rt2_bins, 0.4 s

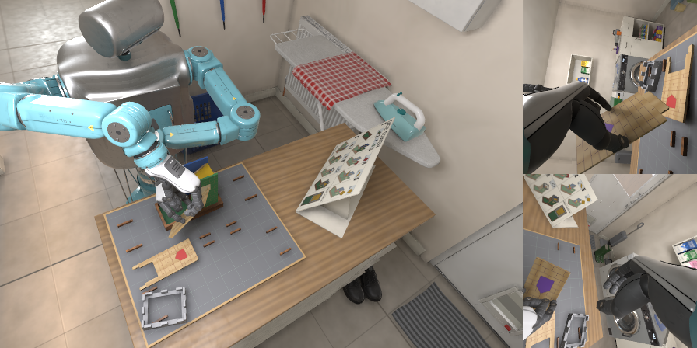R 594 -32 1208, 12 -17 -98, 73 68 -2, 24, tips 15 27 124, 21 66 125, 4 67 125. L 522 -11 1050, 57 39 -72, -78 54 -33, 41, tips 15 -8 125, 15 -82 126, 6 -45 63. Base. Camera 954 -114 1814, -47 39 -79, 51 85 12

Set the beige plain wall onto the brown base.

0 92 162 77 76 143 131 191 128 128 128 128 128 128 128 128 128 122 113 105 144 100 131 188 128 128 128 128 128 128 128 128 128 128 128 128
